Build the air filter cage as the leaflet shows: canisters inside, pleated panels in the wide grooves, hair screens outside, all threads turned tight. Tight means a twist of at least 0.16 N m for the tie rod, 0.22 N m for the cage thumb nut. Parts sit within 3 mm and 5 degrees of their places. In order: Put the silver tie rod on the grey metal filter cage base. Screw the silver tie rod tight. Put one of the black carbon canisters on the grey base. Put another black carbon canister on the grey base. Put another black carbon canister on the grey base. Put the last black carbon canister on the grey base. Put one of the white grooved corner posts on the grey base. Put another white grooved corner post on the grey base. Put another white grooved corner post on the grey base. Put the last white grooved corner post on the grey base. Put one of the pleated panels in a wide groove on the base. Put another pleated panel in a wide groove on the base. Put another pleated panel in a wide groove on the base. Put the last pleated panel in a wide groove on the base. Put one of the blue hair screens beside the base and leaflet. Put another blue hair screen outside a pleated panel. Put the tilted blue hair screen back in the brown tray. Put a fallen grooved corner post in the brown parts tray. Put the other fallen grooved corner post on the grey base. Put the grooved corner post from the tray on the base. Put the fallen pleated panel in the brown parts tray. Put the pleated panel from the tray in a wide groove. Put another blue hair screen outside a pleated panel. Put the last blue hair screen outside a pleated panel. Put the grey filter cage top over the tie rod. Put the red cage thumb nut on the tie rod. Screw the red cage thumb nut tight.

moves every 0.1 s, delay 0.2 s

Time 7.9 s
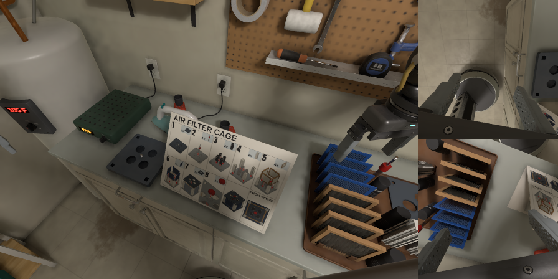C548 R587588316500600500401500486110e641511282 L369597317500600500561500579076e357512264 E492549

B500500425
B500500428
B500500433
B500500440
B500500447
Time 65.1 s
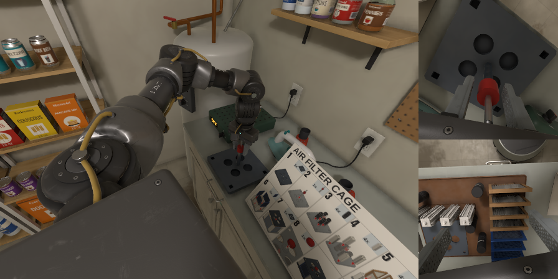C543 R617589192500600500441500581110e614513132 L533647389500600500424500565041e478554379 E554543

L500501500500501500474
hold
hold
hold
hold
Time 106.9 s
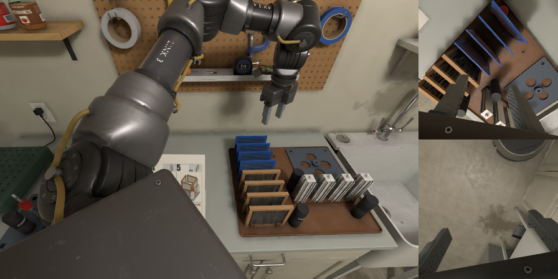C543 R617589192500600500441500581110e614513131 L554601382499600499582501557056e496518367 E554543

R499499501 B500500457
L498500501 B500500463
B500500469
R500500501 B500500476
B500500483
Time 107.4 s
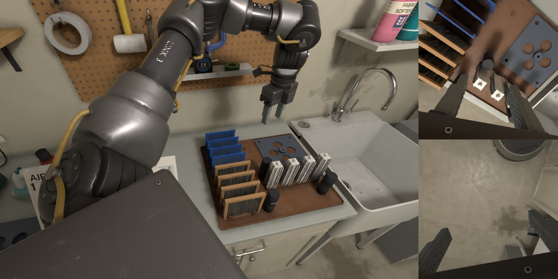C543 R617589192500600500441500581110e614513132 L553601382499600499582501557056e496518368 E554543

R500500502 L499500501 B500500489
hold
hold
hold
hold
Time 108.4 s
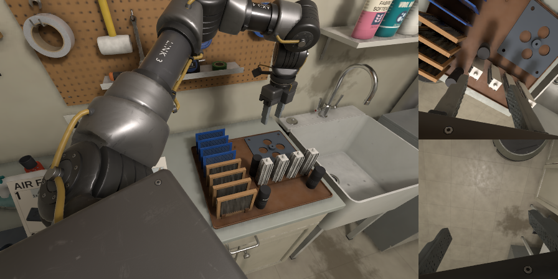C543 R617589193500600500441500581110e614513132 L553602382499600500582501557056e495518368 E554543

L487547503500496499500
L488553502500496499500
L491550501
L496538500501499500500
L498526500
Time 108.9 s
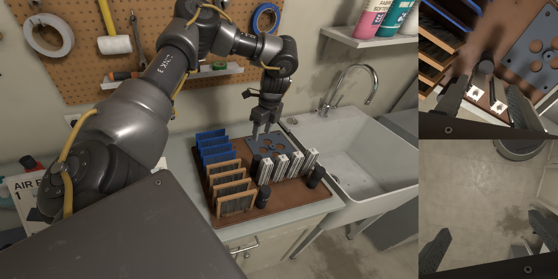C543 R617589193500600500441500581110e615513132 L548625383500600499579500562056e492532373 E554543

L500513499
hold
hold
hold
hold
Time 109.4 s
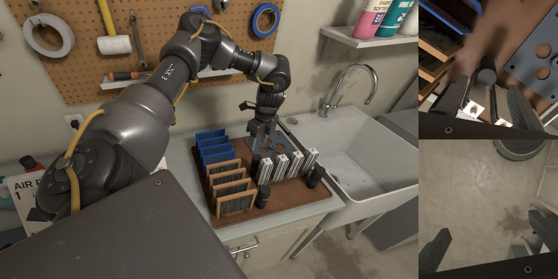C543 R617589193500600500441500581110e614513132 L547632383500600500578500562056e492537374 E554543

hold
hold
L501500500
hold
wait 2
L502511496
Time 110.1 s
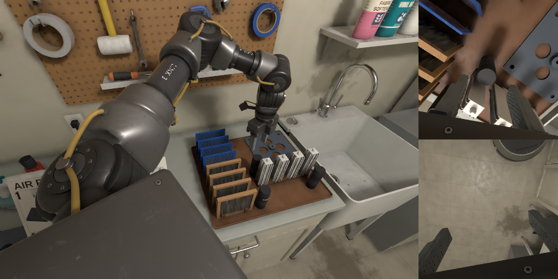C543 R617589193500600500441500581110e615513132 L547632383500600500578500562056e493537374 E554543

L504523494
L505535493
L506539494
L503534496
L501523499500500499500
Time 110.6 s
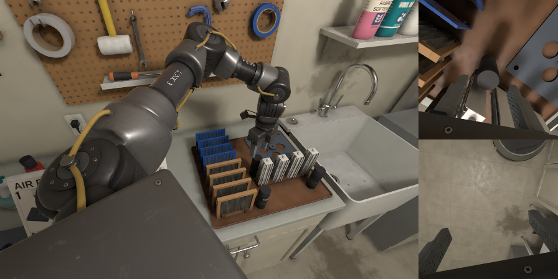C543 R617589193500600500441500581110e614513132 L549645380499600500578500562056e497545374 E554543

L500512500
hold
hold
L500499500500500500472
hold
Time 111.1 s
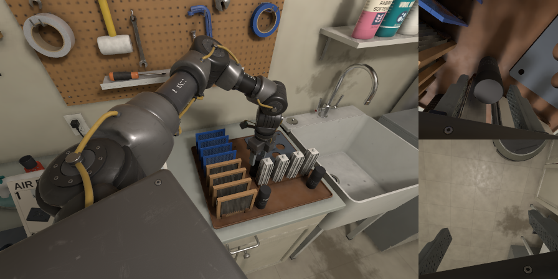C543 R617589193500600500441500581110e615513132 L550651380500600500579500562056e498549374 E554543

hold
hold
hold
hold
hold
hold
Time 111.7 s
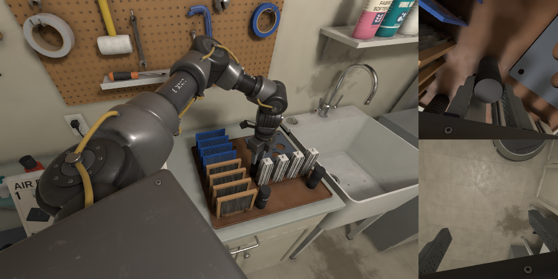C543 R617589193500600500441500581110e615513132 L550651380500600500578500562038e498549374 E554543

L500489500
L500476500
L500460500e492472500
L499449499e493466498
L499441499e491464497
L500439499e491466496
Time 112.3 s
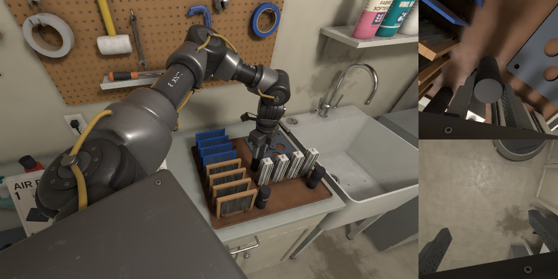C543 R617589193500600500441500581110e615513132 L550637380501600500578499562038e495539374 E554543

L500439499e492466494
L500440500499501500500e494465492
L499441501499507500500e495463489
L497441502500514501500e496458485
L491444504501523501500e492459484
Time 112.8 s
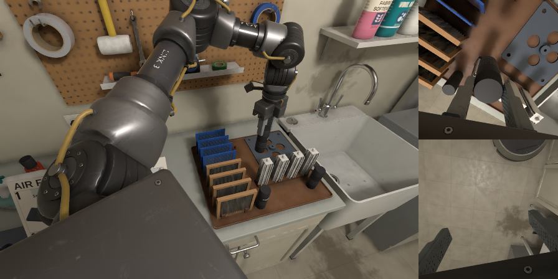C543 R617589193500600500441500581110e615513132 L549606380501600499581500559038e490521371 E554543

L484447508500530500500e486464486
L473454515500533500500e477471490
L463463520500533500500e472478493
L459476523500533500500
L460486522500532501500
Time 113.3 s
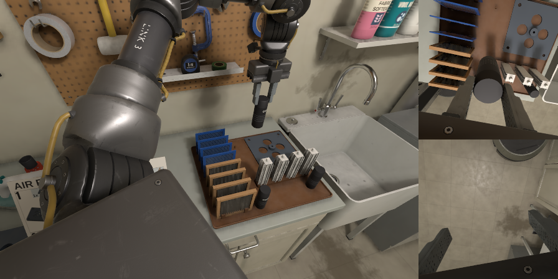C543 R617589193500600500441500581110e614513132 L539581386500600500599500513038e481505365 E554543

L468493518500527501500
L479497511500519501500
L490499505501510500500
hold
hold
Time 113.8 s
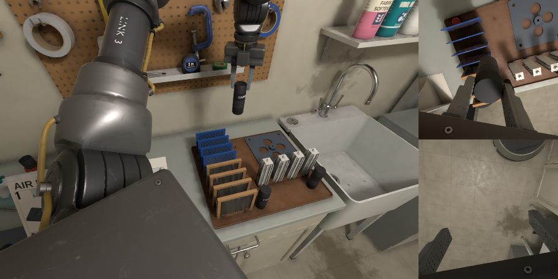C543 R617589193500600500441500581110e615513132 L525577393500600500596500473038e471502364 E554543

L500500500
hold
hold
hold
B500500503
B500500510
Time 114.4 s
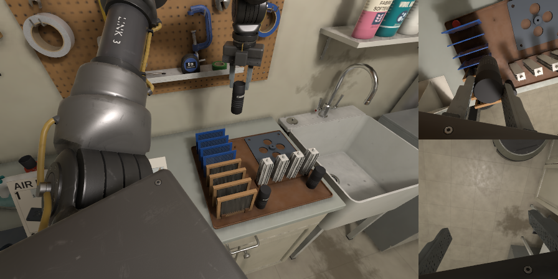C543 R617589193500600500441500581110e614513132 L525577393500600500596500473038e471502364 E554543

B500500519
B500500526
R499499502 L498500501 B500500533
L498500501 B500500540
B500500546
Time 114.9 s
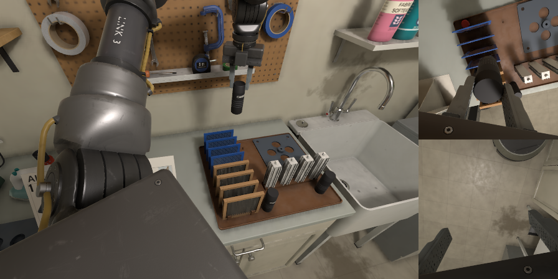C543 R617589193500600500441500581110e614513132 L525577393500600500596500473038e470502365 E554543

L499500500 B500500552
R500500500 B500500558
B500500563
B500500569
L498500501 B500500573
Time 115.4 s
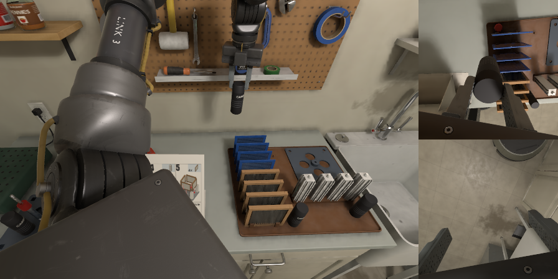C543 R617589193500600500441500581110e614513132 L525577394500600500596500473038e470502365 E554543

R499500501 B500500575
B500500579
L499499499 B500500581
B500500581
B500500583
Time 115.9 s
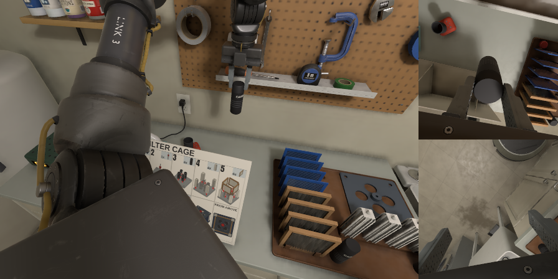C543 R617589193500600500441500581110e615512132 L524577394500600500596500473038e470503364 E554543

B500500583
B500500583
B500500582
B500500580
B500500577
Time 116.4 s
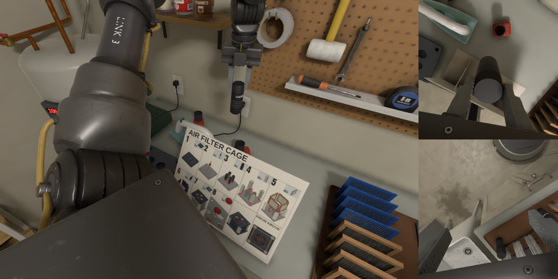C543 R617589193500600500441500581110e615512132 L524577394500600500596500473038e470503364 E554543

B500500573
B500500571
B500500566
L501499499 B500500562
B500500554
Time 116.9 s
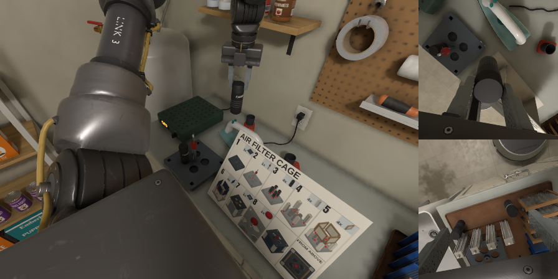C543 R617589193500600500441500581110e615512132 L524577394500600500596500473038e470503365 E554543

B500500549
R500500498 B500500543
B500500536
L501499499 B500500529
B500500522
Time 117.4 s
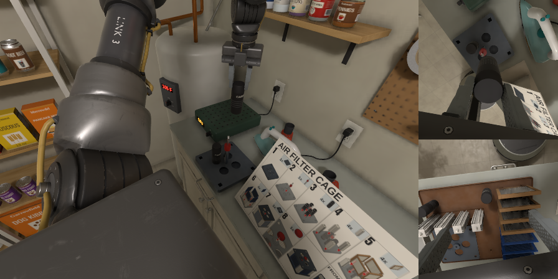C543 R617589193500600500441500581110e615513132 L525577394500600500596500473038e470502364 E554543

B500500515
R500500498 L502500499 B500500507
hold
L501499499
hold
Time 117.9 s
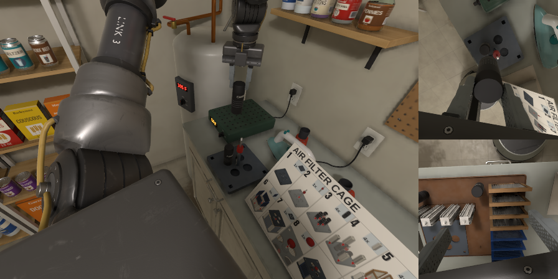C543 R617589193500600500441500581110e615513132 L525577393500600500596500473038e471502364 E554543

hold
hold
L503511502
L507523504500501500500
L511539507
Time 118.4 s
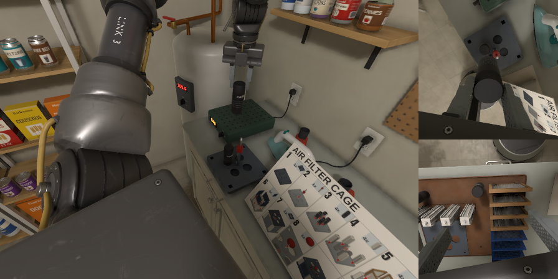C543 R617589193500600500441500581110e615513132 L526578394500600500596500473038e471503365 E554543

L514549510500502500500
L515557511500502500500
L516558511500502499500e517536514
L514559509e516543515
L511560507500501499500e514546514
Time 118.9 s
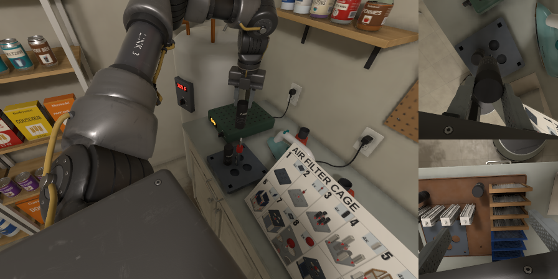C543 R617589193500600500441500581110e614513132 L532603398500600500595500470038e479517371 E554543

L507561504e509547512
L503561502e507544509
L500558501e504543507
L499550500e505536504
L499537500e504526502
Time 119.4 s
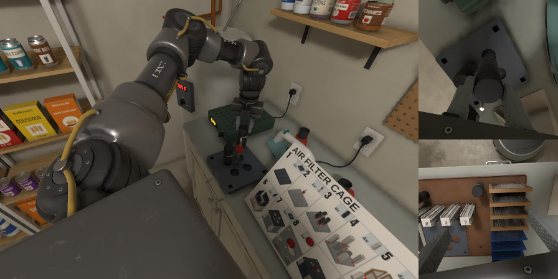C543 R617589193500600500441500581110e614513132 L536634400500600499595500469038e485540376 E554543

L499524499501500500500
L500511499
L500504499
hold
hold
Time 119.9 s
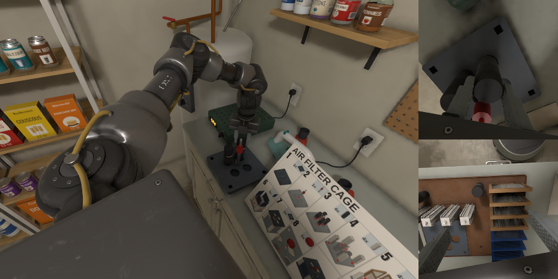C543 R617589193500600500441500581110e615513132 L536646400500600500595500469038e486548377 E554543

hold
hold
hold
L499499500
hold
L499500500
L499500500
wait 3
L501500500
L502501500
L501503500
L500504500
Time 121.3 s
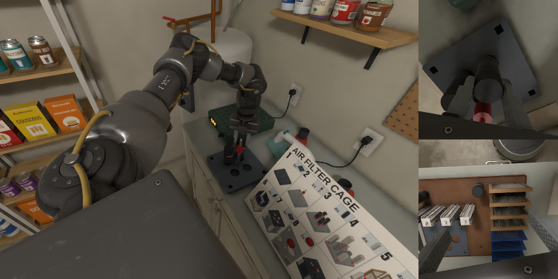C543 R617589193500600500441500581110e615513132 L535646400500600500595500469038e486548377 E554543

L500505500
L500505500
L499505500
L500505500
L500505500
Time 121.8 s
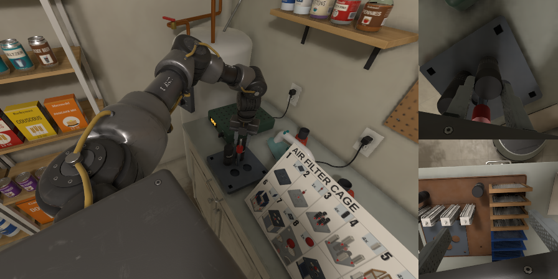C543 R617589193500600500441500581110e615513132 L536648400500600500595500469038e487550377 E554543

L500504500
L499503500
hold
hold
hold
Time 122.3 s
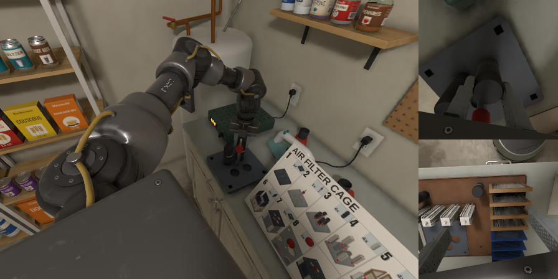C543 R617589193500600500441500581110e615513132 L536650400500600500595500469038e487551377 E554543

L500499500500500500518
hold
hold
hold
hold
hold
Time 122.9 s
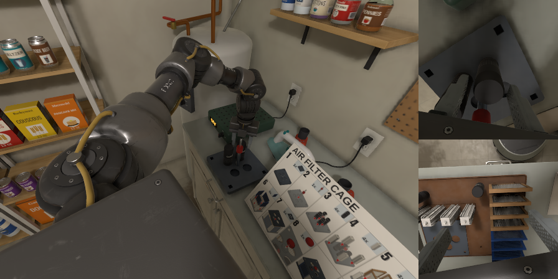C543 R617589193500600500441500581110e615513132 L536650400500600500595500469056e487551377 E554543

L500494500
L500483500
L500467500
L500452499
L501442497500501500500
L503439495500504500500
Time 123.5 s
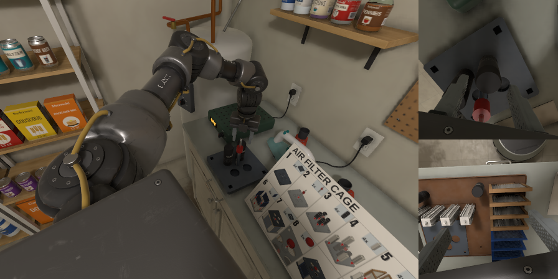C543 R617589193500600500441500581110e615513132 L536638400500600500595500469056e484544377 E554543

L508440489500506501500e501462492
L514443481499508501500e508461489
L521450471499509501500e513461486
L527460462500509501500e518468486
L532473455500509501500e523472484
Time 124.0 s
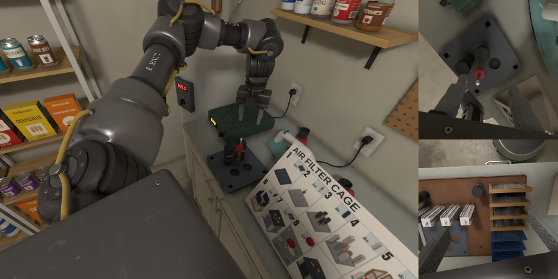C543 R617589193500600500441500581110e615513132 L541608393500600500591500459056e485525373 E554543

L535484451499509500500e529478483
L537492450499509500500
L537497449500509500500
L537500448500509500500
L537500449500509500500
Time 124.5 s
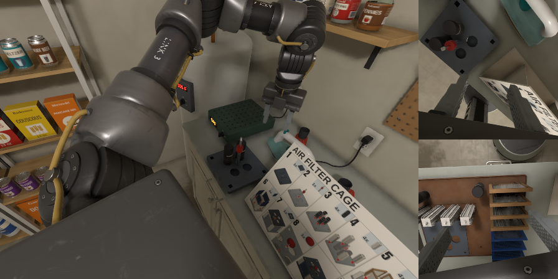C543 R617589193500600500441500581110e614513132 L559600369500600500583500445056e499515365 E554543

L538500448499509500500
L537500449499509500500e539496474
L537500448499509500500
L536499449500509500500
L536500449500509499500
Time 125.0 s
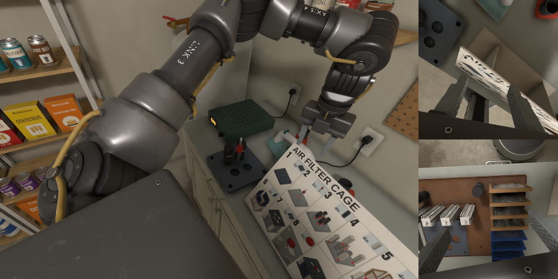C543 R617589193500600500441500581110e614513132 L578600342499600500574500432056e519514353 E554543

L537500449500510499500
L536500450500510500500
L534500453500509500500
L529500460500508500500
L521500471500506500500
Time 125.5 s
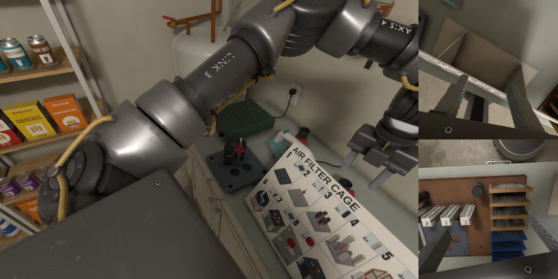C543 R617589193500600500441500581110e614513132 L596600317499600500561501421056e538515333 E554543

L512500483500504499500
L504500494
hold
hold
hold
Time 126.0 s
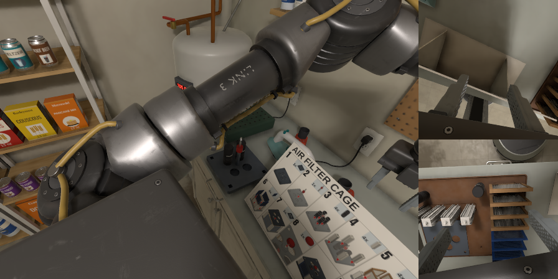C543 R617589193500600500441500581110e614513132 L602600308500600500556500417056e544516325 E554543

hold
B500500495
B500500486
B500500476
L500500498 B500500466
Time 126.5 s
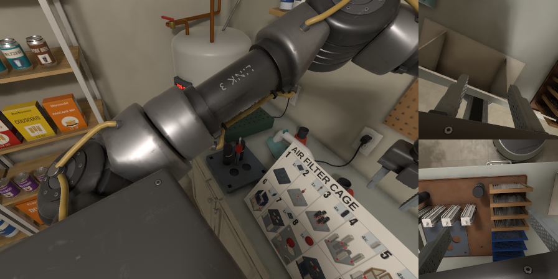C543 R617589193500600500441500581110e614513132 L602600308500600500556500417056e544516325 E554543

R500500497 B500500457
B500500449
B500500442
L500499499 B500500435
B500500430
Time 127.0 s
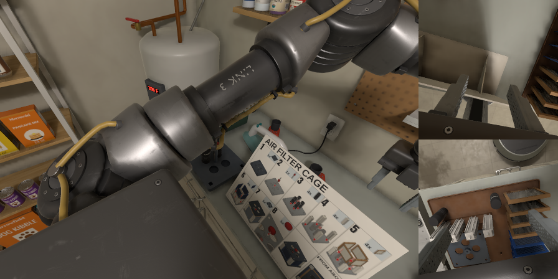C543 R617589192500600500441500581110e614513132 L602600308500600500556500417056e544516325 E554543

R499500499 B500500425
B500500423
B500500420
L500500499 B500500420
B500500421
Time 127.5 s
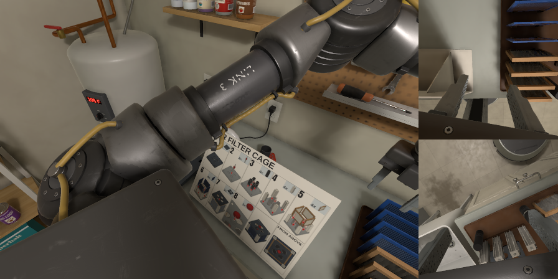C543 R617589192500600500441500581110e614513131 L602600308500600500556500417056e544516325 E554543

B500500423
B500500426
B500500431
B500500435
B500500443
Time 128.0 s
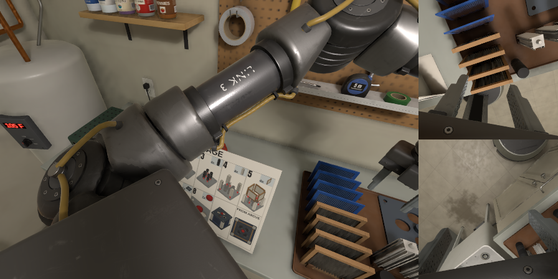C543 R617589192500600500441500581110e614513131 L602600308500600500556500417056e544516325 E554543

L499500501 B500500450
R499499502 B500500458
L499500502 B500500467
L499500502 B500500477
R500500502 L499500502 B500500487
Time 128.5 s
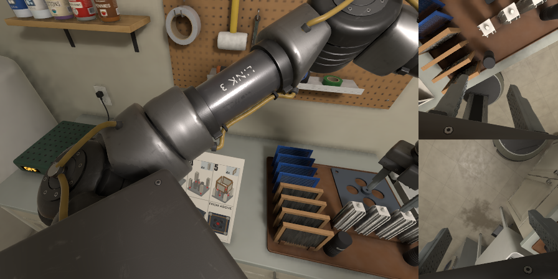C543 R617589192500600500441500581110e614513132 L602600308500600501556501417056e544516325 E554543

R500500502 L498500502
hold
hold
hold
hold
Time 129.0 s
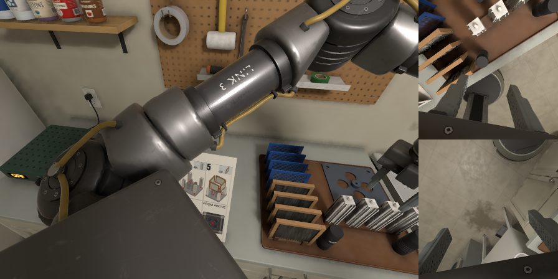C543 R617589192500600500441500581110e614513132 L602600308500600500556500417056e544516325 E554543

hold
L498511501
L495523502500499500500
L493538503
L492548504499499500500
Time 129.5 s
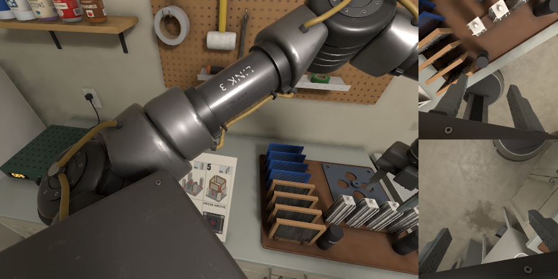C543 R617589193500600500441500581110e614513132 L601604309500600501557501418056e544519327 E554543

L492554503500499500500
L494551502500499500500
L496539501
L499526500
L500513500
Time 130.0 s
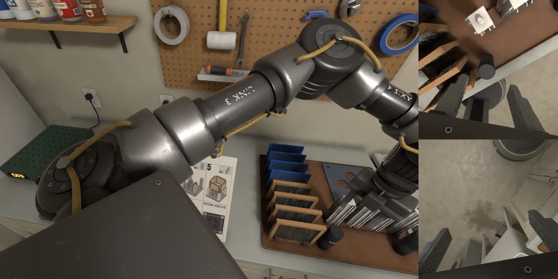C543 R617589192500600500441500581110e614513132 L598629310499600500558500418056e546534332 E554543

hold
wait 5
L500499500
hold
hold
L500500500
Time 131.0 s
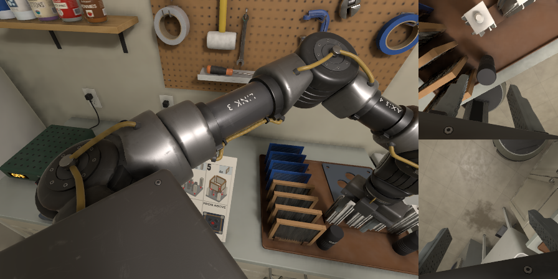C543 R617589193500600500441500581110e614513132 L598632310500600500558500418056e547537332 E554543

hold
L498506499
L495516497500499499500
L493529495
L492539495
L494538497e504523498
L497530498
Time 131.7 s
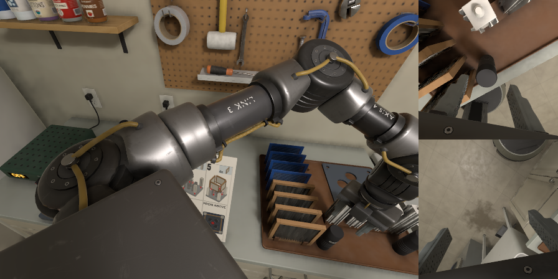C543 R617589193500600500441500581110e614513132 L596640308500600500559500419056e547544333 E554543

L499517499500500500500
hold
hold
L500499501500500500472
L500500501
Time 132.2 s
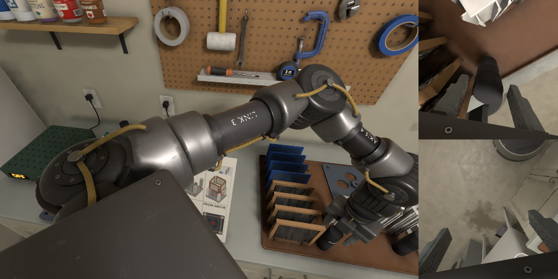C543 R617590193500600500441500581110e615513132 L595651308500600500559500419056e548550332 E554543

hold
hold
hold
hold
hold
